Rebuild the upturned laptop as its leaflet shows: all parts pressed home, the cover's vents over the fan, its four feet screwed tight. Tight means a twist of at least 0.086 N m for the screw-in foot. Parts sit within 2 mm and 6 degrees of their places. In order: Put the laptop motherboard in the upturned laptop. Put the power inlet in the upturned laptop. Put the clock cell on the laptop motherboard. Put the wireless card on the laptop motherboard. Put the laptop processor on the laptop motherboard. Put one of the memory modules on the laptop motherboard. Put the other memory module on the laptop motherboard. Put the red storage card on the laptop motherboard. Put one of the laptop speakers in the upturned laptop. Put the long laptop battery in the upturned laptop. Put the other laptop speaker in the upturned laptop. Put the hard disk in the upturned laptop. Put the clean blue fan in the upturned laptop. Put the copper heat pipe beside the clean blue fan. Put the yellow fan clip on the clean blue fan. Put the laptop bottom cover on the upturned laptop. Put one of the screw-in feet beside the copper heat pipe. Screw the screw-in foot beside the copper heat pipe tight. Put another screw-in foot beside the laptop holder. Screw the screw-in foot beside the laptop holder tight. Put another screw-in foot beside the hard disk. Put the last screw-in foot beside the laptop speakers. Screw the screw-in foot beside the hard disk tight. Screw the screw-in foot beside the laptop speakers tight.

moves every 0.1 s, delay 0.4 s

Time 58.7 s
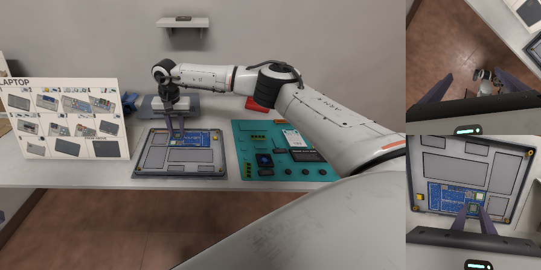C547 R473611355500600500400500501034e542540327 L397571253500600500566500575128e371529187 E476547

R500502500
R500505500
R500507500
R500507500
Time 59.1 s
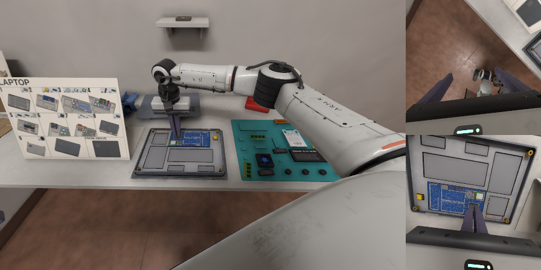C547 R473611355500600500400500501005e542540327 L397571253500600500566500575128e371529187 E476547

R500508500
hold
hold
R500496500
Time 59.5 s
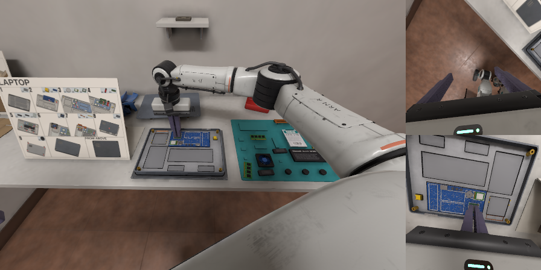C547 R473612355500600500400500501005e542540327 L397571253500600500566500575128e371529187 E476547

R500486500
R500486500
hold
R500499500
hold
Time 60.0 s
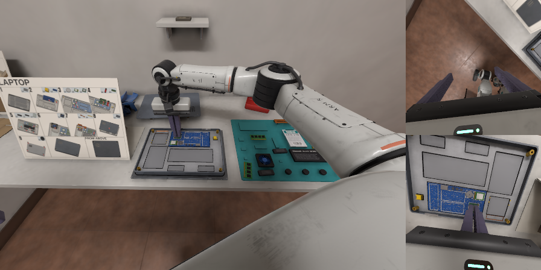C547 R473611355500600500400500501005e542540326 L397572253500600500566500575128e371529187 E476547

R503498500500500500540
R518492500500500500540
R536487501500500500540
R552490501500500500540
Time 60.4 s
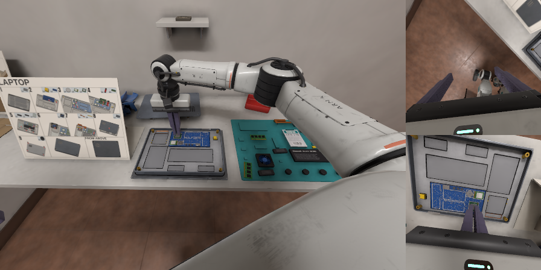C547 R473608355500600500400500501005e542538327 L397571253500600500566500575128e371529187 E476547

R562496500500500500540
R566499500499500500540e563497494
R566500500499500500540e560496489
R566500500499500499540
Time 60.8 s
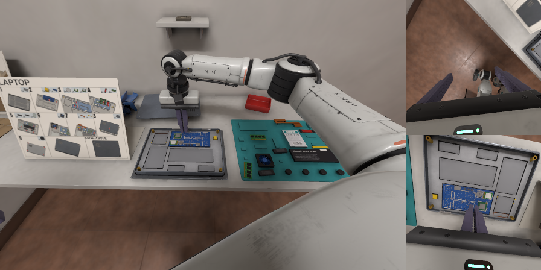C547 R483604355500600500400500501005e551537328 L397571253500600500566500575128e371529187 E476547

R566501500499500499538
R566501500
R567501500
R566501500
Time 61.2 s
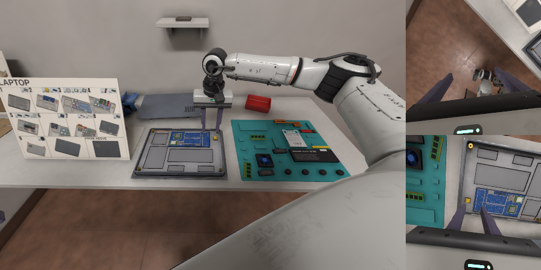C547 R512604355499600501400499501055e578536325 L397572253500600500566500575128e371529187 E476547

R563503500
R552511500500501499500
R537519500
R520514500
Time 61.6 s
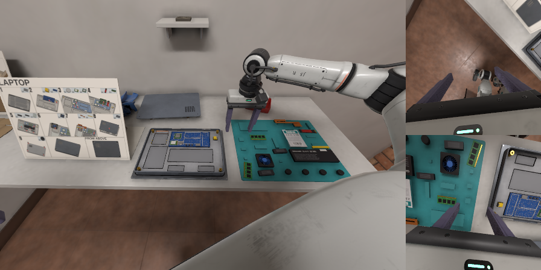C547 R541604355499600500400499501083e601536315 L397572253500600500566500575128e371529187 E476547

hold
R500500500
hold
hold
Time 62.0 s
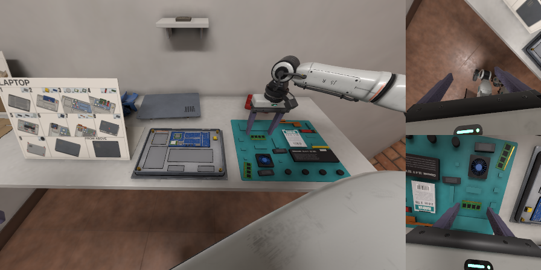C547 R561609355500600500400500502083e615537303 L397572253500600500566500575128e371529187 E476547

hold
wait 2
R500508500
R500515500
R500514500
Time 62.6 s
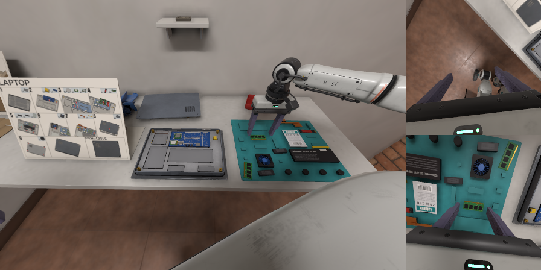C547 R562610355500600500400500502083e615537302 L397572253500600500566500575128e371529187 E476547

R500509500
hold
hold
hold
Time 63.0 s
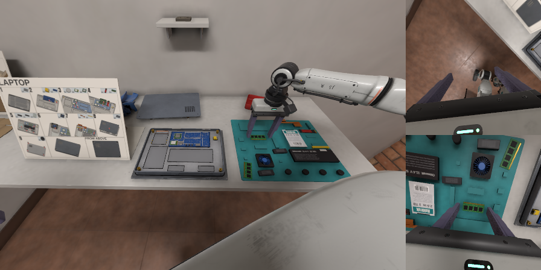C547 R562614355500600500400500502083e615538303 L397572253500600500566500575128e371529187 E476547

R500500500500500500483
hold
hold
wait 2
R500500500500500500497
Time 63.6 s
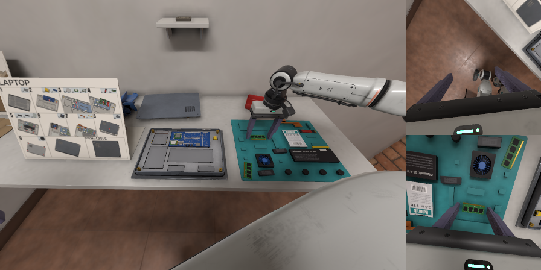C547 R562615355500600500400500502083e615539303 L397572253500600500566500575128e371529187 E476547

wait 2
R500494500
R498486500
R486478501
R470475501
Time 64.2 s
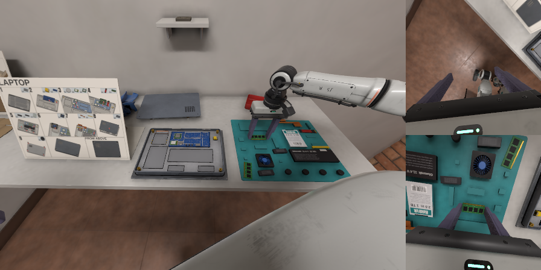C547 R562615355500600500400500502068e615539303 L397572253500600500566500575128e371529187 E476547

R452482501e474494526
R440492501e464495531
R435498502e456498532
R434500502e453500529
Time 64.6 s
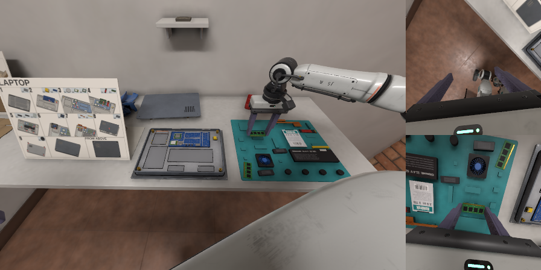C547 R557608355500600500400500502068e614538304 L397572253500600500566500575128e371529187 E476547

R434500501e449500526
R435500501
R435501501
R437503501
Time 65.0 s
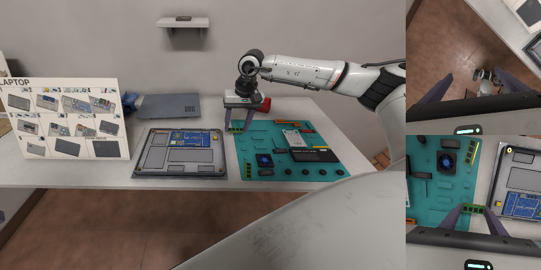C547 R531605356501600500400501502068e599536316 L397571253500600500566500575128e371529187 E476547

R448508501
R462513502
R480514502
R494511501
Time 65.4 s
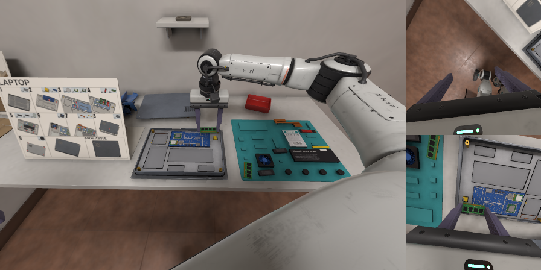C547 R503605356501600499400501502068e574536326 L397571253500600500566500575128e371529187 E476547

hold
R501501500
hold
hold
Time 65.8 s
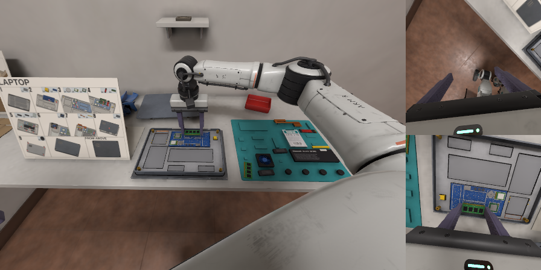C547 R489610357501600500400501502068e558539328 L397571253500600500566500575128e372529187 E476547

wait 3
R500501500
R500502500
R500503500
R500503500
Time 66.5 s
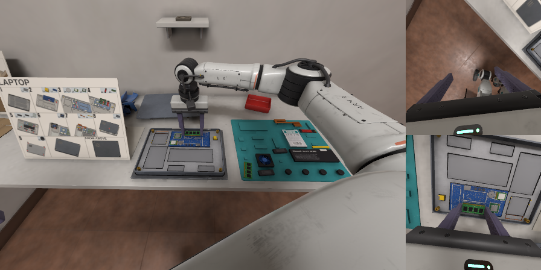C547 R489611357500600500400500502068e558539328 L397571253500600500566500575128e371529187 E476547

R500503500
R500502500
R500501500
R500501500
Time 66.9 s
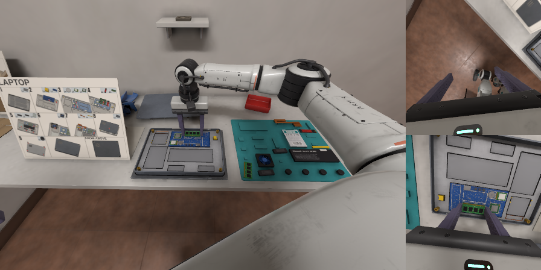C547 R489612357500600500400500502068e558540328 L397571253500600500566500575128e371529187 E476547

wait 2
R500501500500500500504
hold
R500499500
R500495500
R500494500
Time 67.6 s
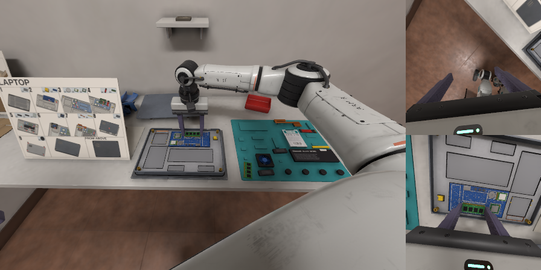C547 R489612357500600500400500502068e558540328 L397571253500600500566500575128e371529187 E476547

hold
hold
hold
R500500500500500500471
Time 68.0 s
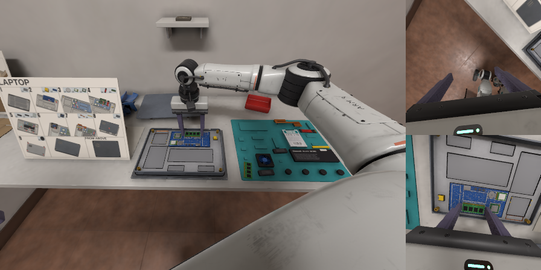C547 R489611357500600500400500502072e558540328 L397571253500600500566500575128e371529187 E476547

hold
hold
hold
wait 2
R500501500
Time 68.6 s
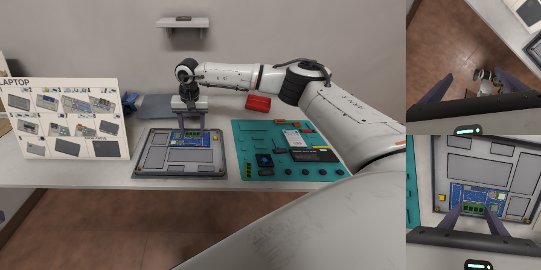C547 R489611357500600500400500502059e558539328 L397571253500600500566500575128e371529187 E476547

R500504500
R500507500
R500508500
R500508500
hold
